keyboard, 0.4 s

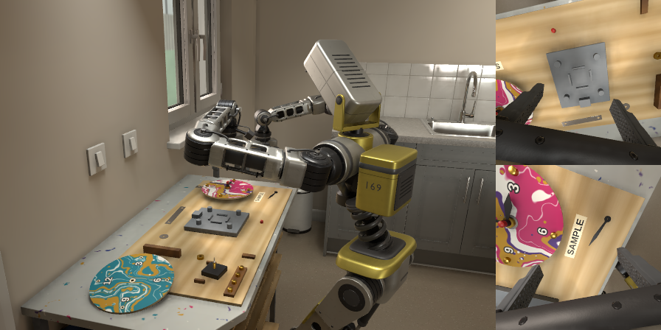R 63 513 1579, 0 100 -1, 96 0 27, 110. L -67 435 1314, 0 100 0, -62 0 -78, 98. Base. Camera 651, 0 30 95, 100 -1 0

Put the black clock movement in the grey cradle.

L> a5 f40 s80 q3 x7
